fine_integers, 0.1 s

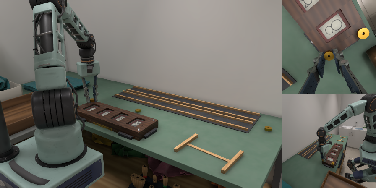R 442 332 60, 1 0 -100, -94 35 -1, 25. Base. Camera -336 -601 512, 73 58 -35, 61 -79 -3
44242,33182,5950,-17916,25701,-22,2466,0,0,0

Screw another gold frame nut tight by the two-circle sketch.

44242,33182,5950,-17839,25772,-45,4385,0,-2,-1
